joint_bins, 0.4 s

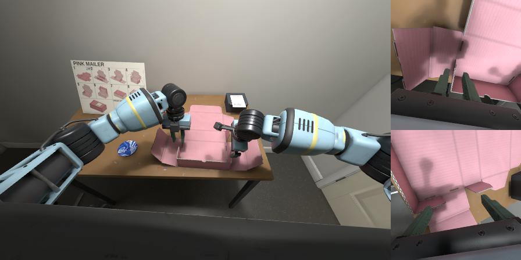R joints 92 36 -89 108 53 -79 -14, 507 -136 883, 35 1 -94, 94 -2 35, 107. L joints 84 19 -69 77 73 -102 53, 510 102 883, -19 -1 -98, -2 -100 2, 28. Torso joints 460. Base. Camera 155 5 1373, 64 4 -76, 6 -100 0

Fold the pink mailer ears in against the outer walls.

128 128 128 129 128 128 128 251 145 111 121 80 108 157 98 65 127 128 128 128
